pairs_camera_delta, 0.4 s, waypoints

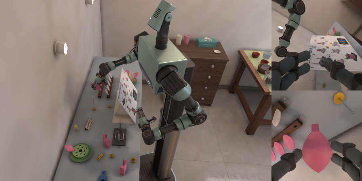R -323 -38 1895, -38 54 75, -59 48 -65, 45, tips 0 -32 145, 12 30 146, -12 30 147. L 38 145 1547, -16 -57 80, 43 69 58, 20, tips 0 19 145, 12 -18 147, -12 -18 146. Base. Camera 2192, 5 -77 -64

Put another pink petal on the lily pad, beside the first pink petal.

R: position x=-1 y=+1 z=-1 rotation rx=+0.1 ry=+0.0 rz=-0.1 grip=-14 thumb thumb_x=+0 thumb_y=+4 thumb_z=-1 index index_x=+0 index_y=-2 index_z=+0 middle middle_x=+0 middle_y=-4 middle_z=-1 | L: position x=-1 y=+1 z=-2 rotation rx=+0.1 ry=+0.1 rz=+0.0 grip=+1 thumb thumb_x=+0 thumb_y=-1 thumb_z=+0 index index_x=+0 index_y=+0 index_z=+0 middle middle_x=+0 middle_y=+0 middle_z=+0 | base forward=+48 left=+107 turn_left=+0.0
